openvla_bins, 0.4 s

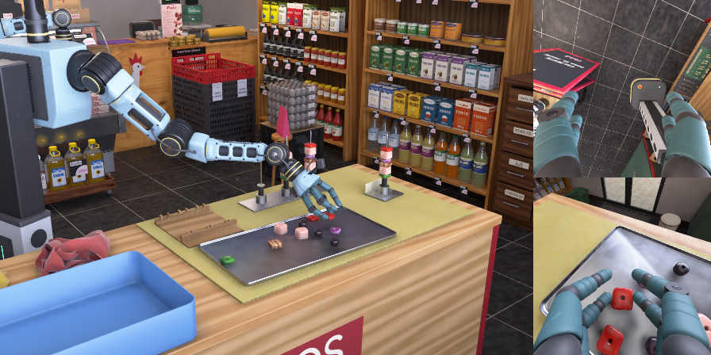R 183 90 1764, 69 72 -7, -41 31 -86, 25, tips 19 -21 131, 19 20 131, -19 23 132, -19 -22 132. L -754 -380 2352, 0 94 34, 84 19 -52, 112, tips 19 66 131, 19 -66 131, -19 -66 131, -19 66 131. Base. Camera 751, 0 -94 -34

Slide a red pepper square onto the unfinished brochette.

105 59 139 128 145 134 58 128 128 128 128 128 128 128 128 128 128 129 127 128 128 128 128 128 128 255 128 128 128 128 128 128 128 128 128 128 128 128 128 128 128
